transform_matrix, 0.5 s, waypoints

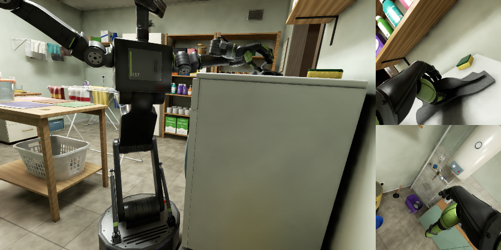R 335 -329 1435, 23 -7 -97, 91 -33 24, 96, tips 15 -12 123, 21 106 124, 4 106 125, -13 107 122, -28 104 102. L 438 428 1221, 44 56 -71, -43 -56 -71, 34, tips 15 -22 124, 21 -71 125, 4 -72 125, -13 -69 122, -28 -71 109. Camera 1027 -208 1135, -87 43 -24, 43 90 6
right matrix: 0.337 0.912 0.234 0.335 0.941 -0.329 -0.072 -0.329 0.011 0.245 -0.970 1.435; gripper: 0.096; thumb: 0.015 -0.012 0.123; index: 0.021 0.106 0.124; middle: 0.004 0.106 0.125; ring: -0.013 0.107 0.122; little: -0.028 0.104 0.102
left matrix: 0.789 -0.432 0.436 0.438 -0.614 -0.559 0.557 0.428 0.003 -0.708 -0.706 1.221; gripper: 0.034; thumb: 0.015 -0.022 0.124; index: 0.021 -0.071 0.125; middle: 0.004 -0.072 0.125; ring: -0.013 -0.069 0.122; little: -0.028 -0.071 0.109

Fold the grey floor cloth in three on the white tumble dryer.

right matrix: 0.337 0.912 0.234 0.335 0.941 -0.329 -0.073 -0.330 0.010 0.245 -0.969 1.435
left matrix: 0.784 -0.513 0.349 0.431 -0.621 -0.646 0.444 0.420 -0.002 -0.565 -0.825 1.250; gripper: 0.024; thumb: 0.016 -0.028 0.123; index: 0.020 -0.066 0.124; middle: 0.004 -0.067 0.125; ring: -0.013 -0.063 0.122; little: -0.027 -0.065 0.109
